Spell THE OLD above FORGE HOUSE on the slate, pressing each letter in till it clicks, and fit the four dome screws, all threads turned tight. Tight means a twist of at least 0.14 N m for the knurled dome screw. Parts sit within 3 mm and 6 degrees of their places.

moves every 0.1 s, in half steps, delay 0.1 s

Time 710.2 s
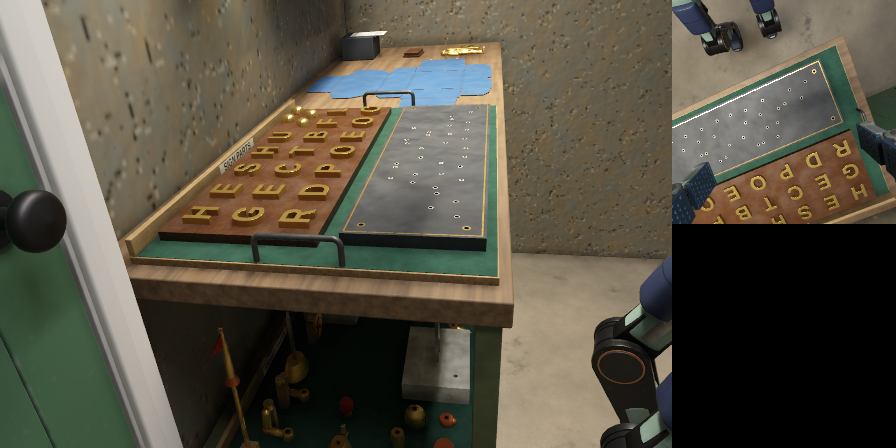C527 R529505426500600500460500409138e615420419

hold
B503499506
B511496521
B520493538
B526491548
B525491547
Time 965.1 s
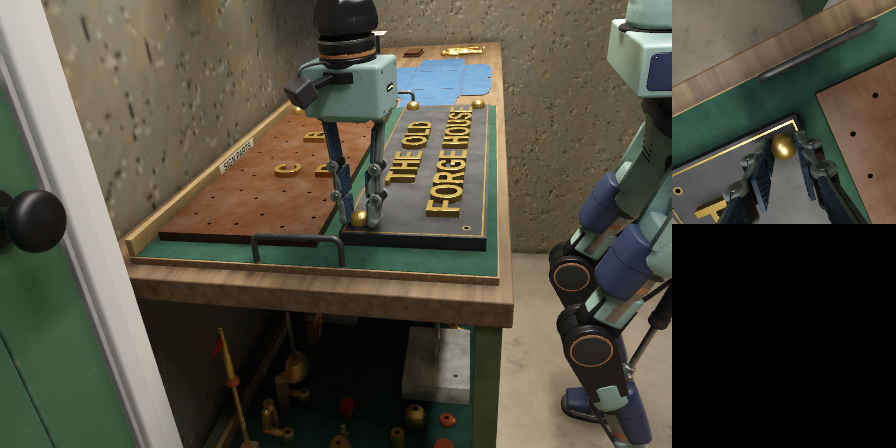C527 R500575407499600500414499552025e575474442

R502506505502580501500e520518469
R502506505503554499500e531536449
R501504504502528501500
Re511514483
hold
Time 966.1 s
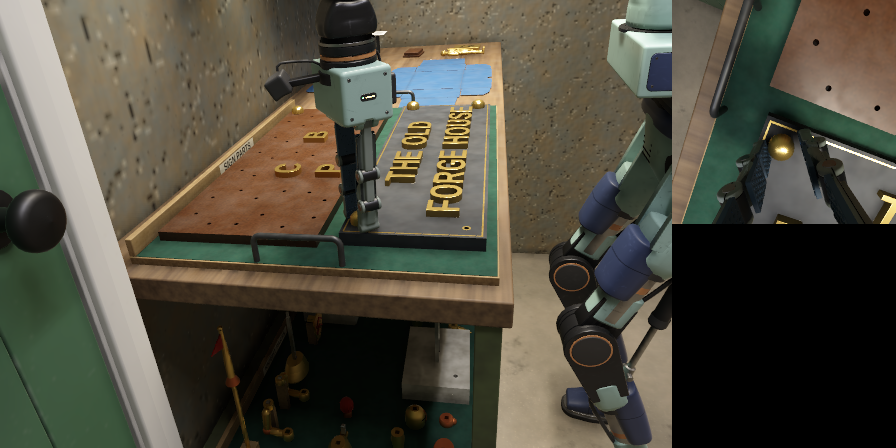C527 R500576407499600501463499593035e580480433

R501500498500496500500
R499498497500484500500
R499496497500466500500
R498496499500432500500
R498498499500404500500
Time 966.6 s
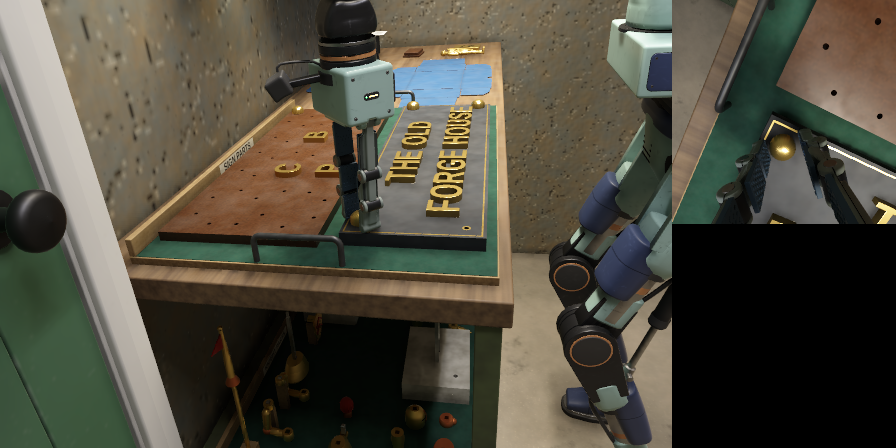C527 R500575407499600501451499587034e580479434

R500500500501394498500
R500502500501388498500
R500500500500388500500
R500500500500392500500
R502500501501390498500
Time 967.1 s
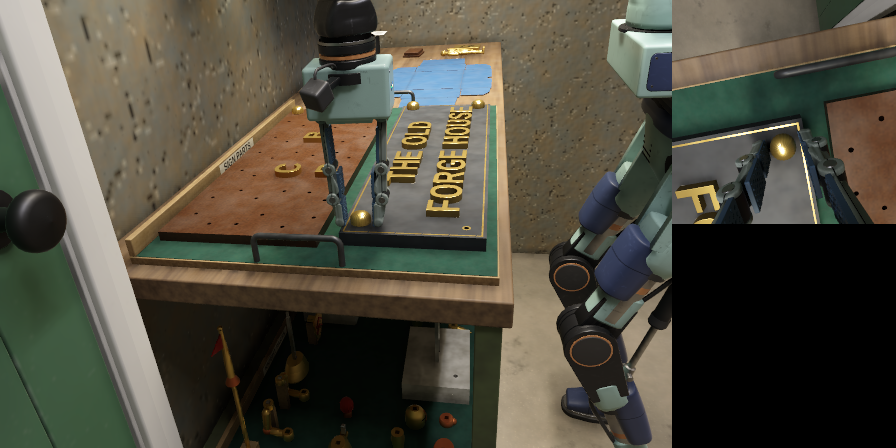C527 R500575407499600501402499518034e577476438

R500500500501390498500e492496512
R500500500501388498500
R500500500501390498500
R500500500501390498500
R500500500500392500500
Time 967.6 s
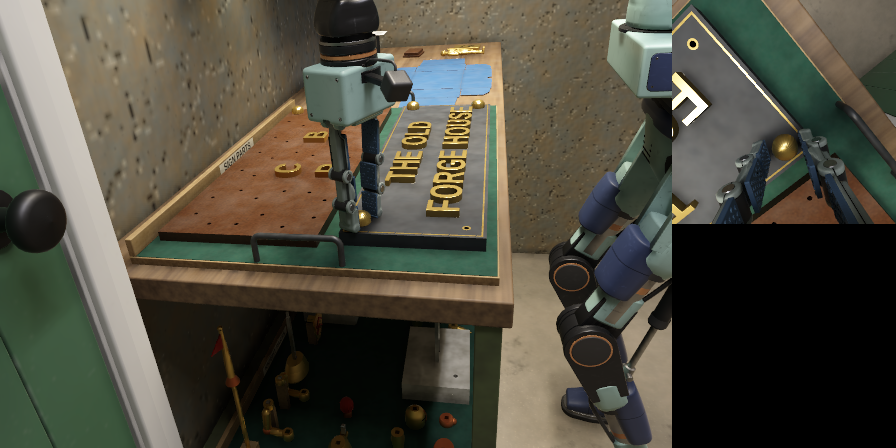C527 R500575407499600501444500417034e574474442

R500500500500390500500
R500500500501390498500
R500500500501390498500
R500500500501390498500
R502500501500388500500
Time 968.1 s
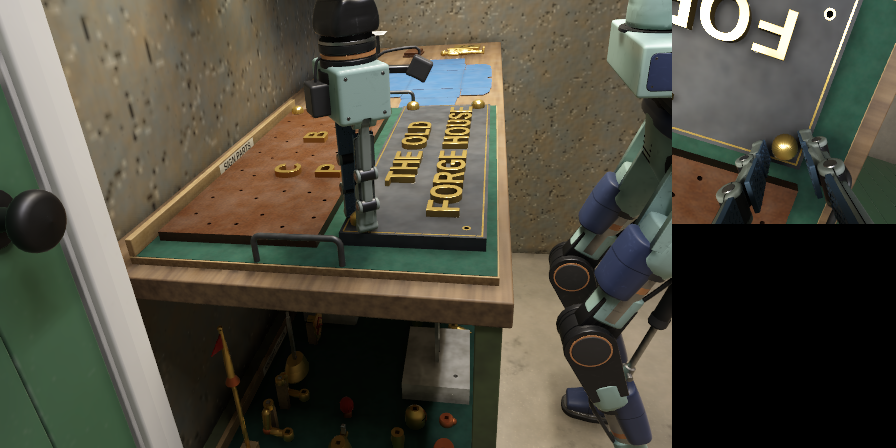C527 R500575407499600501541501409034e571473448

R500502500500390500500
R500500500501392498500
R500500500503390499500
R500500500502388501500
R502500501501388498500e491500514
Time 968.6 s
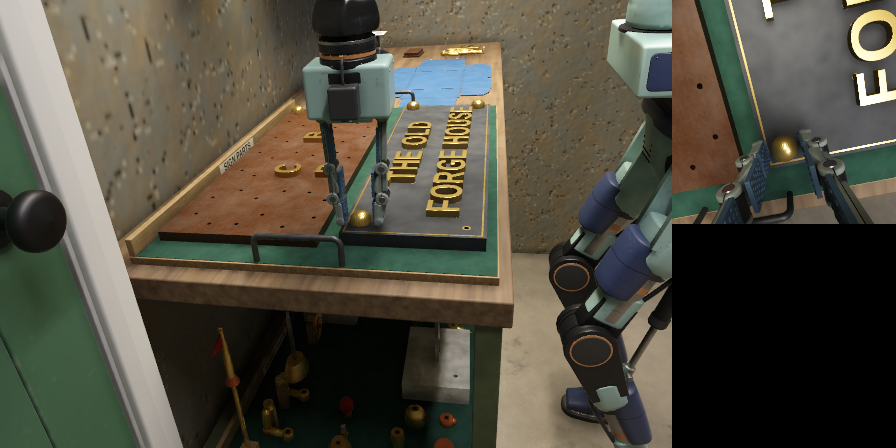C527 R500575407499600501599501490034e567472453

R500500500501390498500
R500502500501392498500
R500500500501390498500
R500500500500390500500
R500500500500390500500
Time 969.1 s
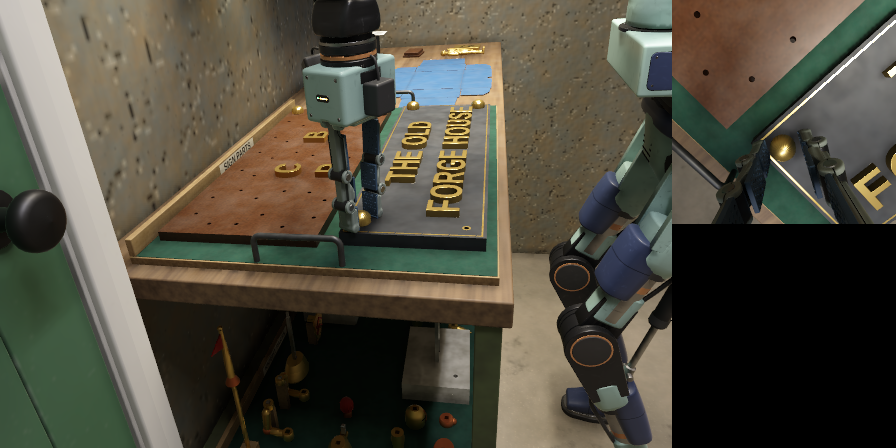C527 R500575407499600501559500581034e564473458

R500500500501390498500
R500500500501390498500
R500502500500396500500
R500500500500422500500
R500500500500454500482
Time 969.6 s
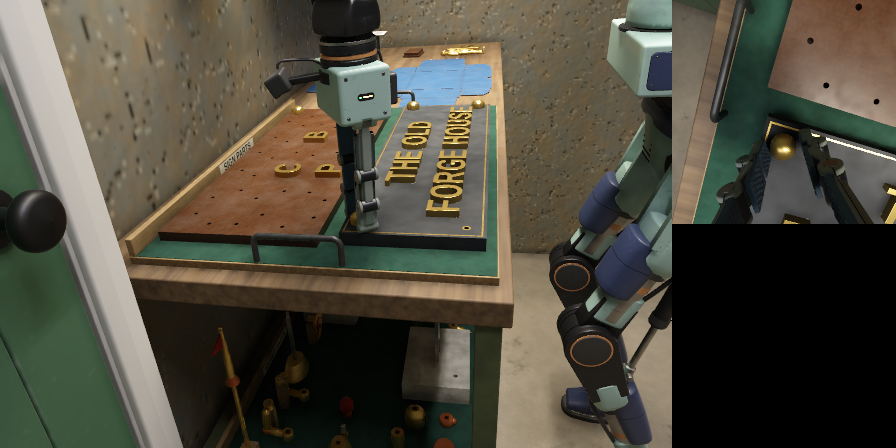C527 R500576407499600501461499592034e561475463

R500500500500492500500
R500500500500528500500
R500500500500566500500
R500500500500596500500
R500500500499610502500
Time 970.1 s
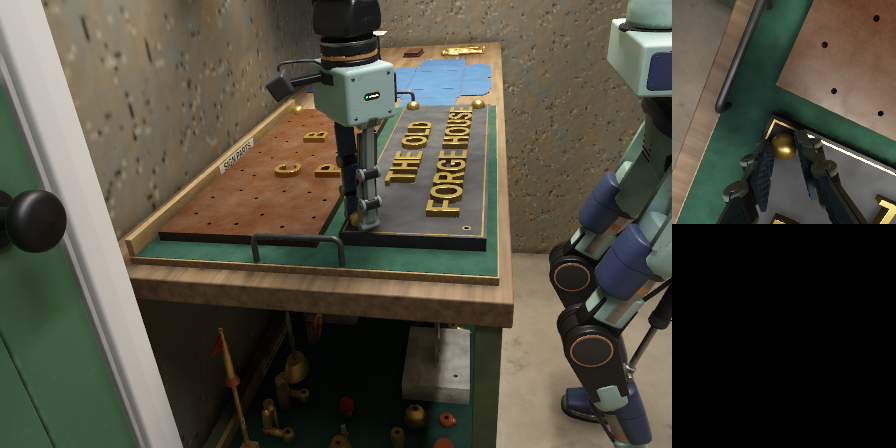C527 R500576407499600501465499594026e561475463

R499500502499612502500
R499500502499610502500
R499500502499610502500
R499500502499610502500
R499500502499612502500
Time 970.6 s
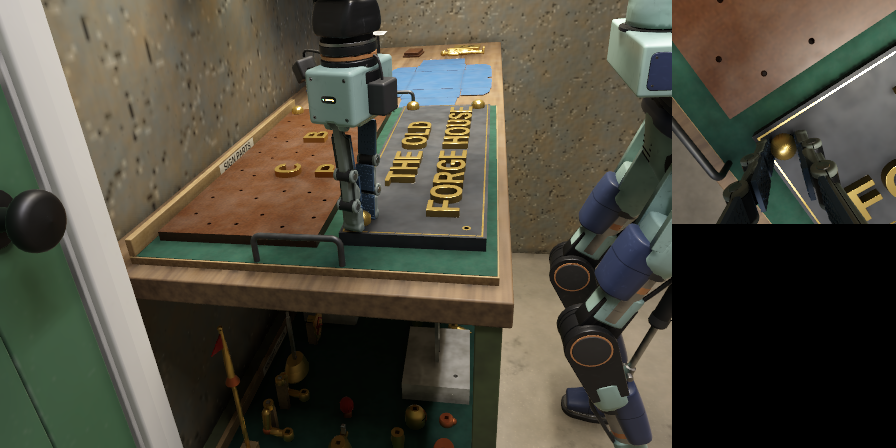C527 R500576407499600501562500578025e564474458

R499500504499612502500
R501498504499610502500
R501498504499610502500e519490477
R501498504501610503500
R501498503501612503500
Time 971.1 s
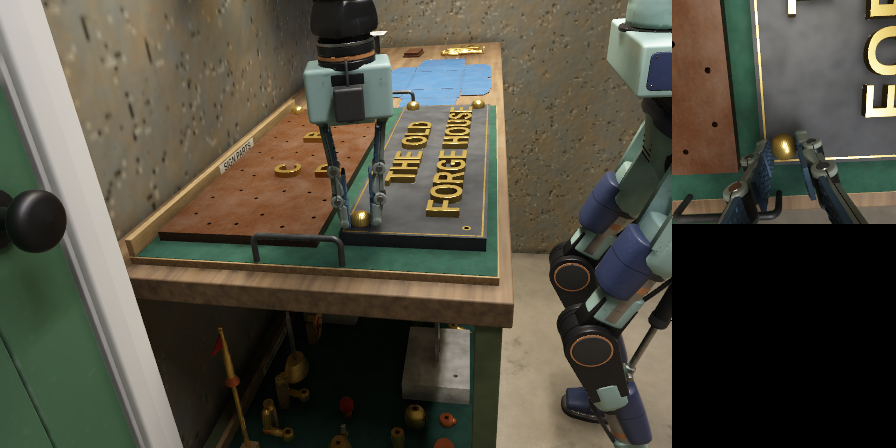C527 R500576407500600500599500486025e567473453

R501498503501610503500
R503498503501608503500
R503498503502612501500
R503498503502612501500
R503498503502612501500
